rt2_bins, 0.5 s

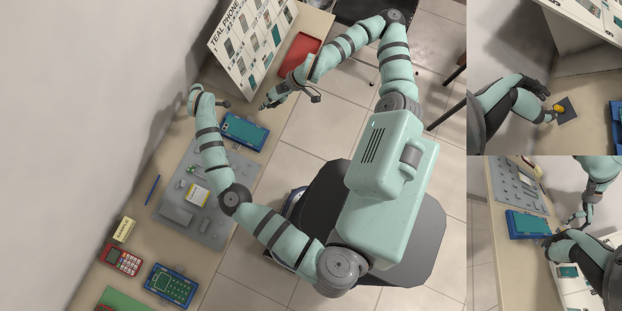R 420 -204 65, 0 0 -100, 79 62 1, 0, tips 26 68 77, 18 89 104, 4 34 54. L 649 -108 63, -1 0 -100, -71 70 1, 29, tips 13 -18 104, 20 -60 106, 5 -60 105. Base. Camera 305 344 1257, 13 -26 -96, -90 -44 0

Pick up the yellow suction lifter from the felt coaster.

0 128 129 128 128 128 128 255 128 128 128 128 128 128 128 128 128 130 127 117 128 128 128 162 128 128 128 128 128 128 128 128 128 128 128 128
